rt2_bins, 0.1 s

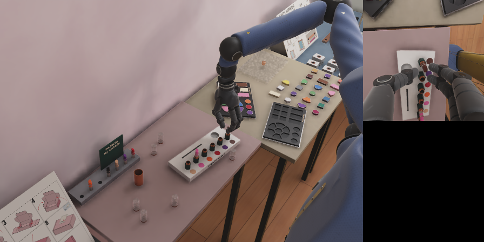R 596 -342 95, -19 9 -98, -96 20 20, 21, tips 0 -23 176, 15 21 178, -15 20 178. Camera 105 819 1211, 39 -64 -66, -83 -56 4

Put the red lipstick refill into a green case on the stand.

0 135 137 134 128 128 127 220 128 128 128 128 128 128 128 129 128
